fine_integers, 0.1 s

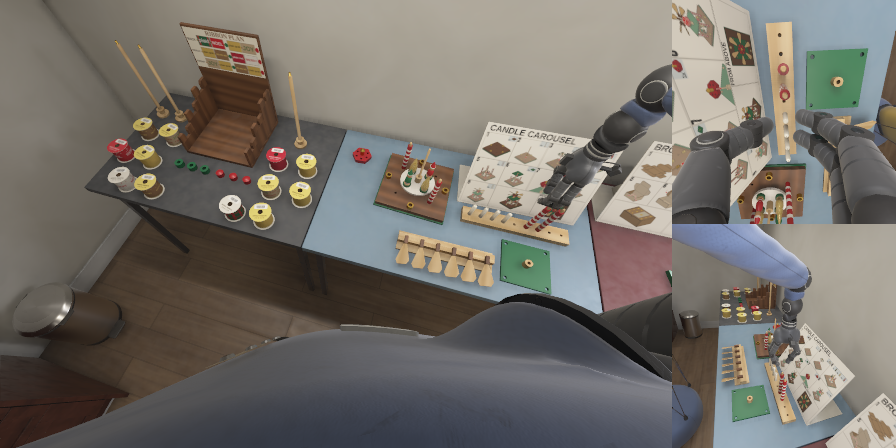R 537 -732 204, -2 2 -100, -86 52 3, 27, tips 0 -26 176, 15 24 178, -15 24 178. Base. Camera 119 -19 933, 48 -6 -88, -12 -99 -1
53707,-73228,20387,15395,-27277,-519,2696,0,-2563,17641,1517,2387,17802,-1517,2379,17809,0,0,0

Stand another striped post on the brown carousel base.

52517,-75827,19301,14739,-27585,-431,2710,0,-2549,17633,1517,2376,17795,-1517,2343,17803,1,5,-1
